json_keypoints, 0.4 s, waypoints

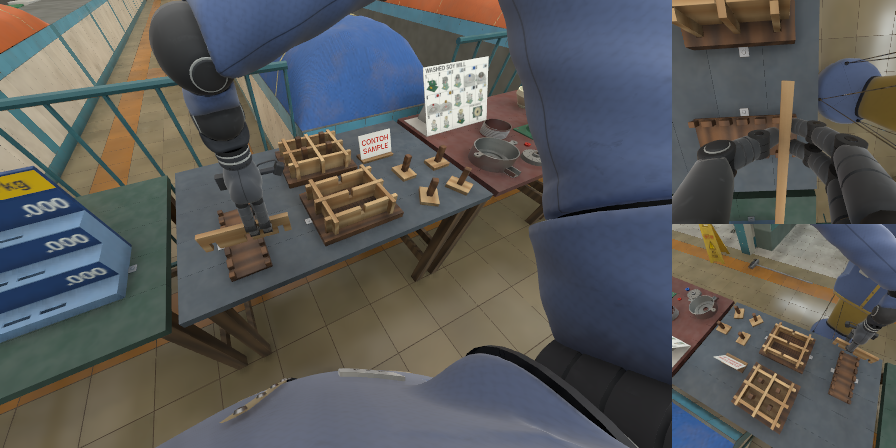R 518 127 170, 1 1 -100, -98 -19 -1, 8, tips 0 -15 175, 15 15 177, -15 15 178. Base. Camera 131 -11 598, 63 -9 -77, -14 -99 0
{"arm": {"points": [516.6, 126.3, 290.0, 531.1, 129.7, 170.2, 504.0, 124.5, 169.9], "thumb": [0.0, -15.1, 175.2], "index": [15.2, 14.8, 177.0], "middle": [-15.2, 15.0, 177.6]}, "base": [0.0, 0.0, 0.000]}

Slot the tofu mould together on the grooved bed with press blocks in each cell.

{"arm": {"points": [566.9, 38.8, 300.0, 575.8, 37.0, 179.9, 556.3, 42.3, 180.1], "thumb": [0.0, 10.0, 162.1], "index": [15.2, -5.7, 167.7], "middle": [-15.2, -7.6, 167.6]}, "base": [0.0, 0.0, 0.001]}
